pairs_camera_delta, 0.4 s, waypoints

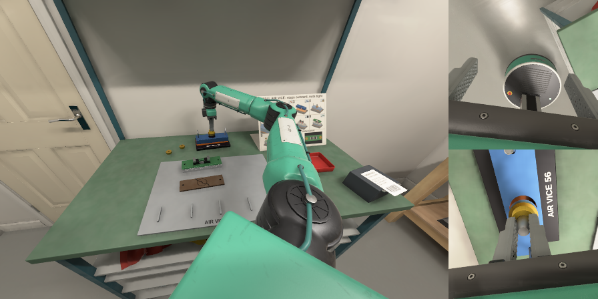R -72 -123 852, 1 81 59, 22 57 -79, 15. L -634 112 154, 0 81 58, 53 -50 69, 110. Base. Head -58 36. Camera 509, 0 -81 -59

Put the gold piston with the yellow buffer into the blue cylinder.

R: position x=+1 y=+5 z=+4 grip=-15 | L: position x=+0 y=+0 z=+0 rotation rx=+0.1 ry=+0.0 rz=+0.0 | base forward=+0 left=+0 turn_left=+0.0
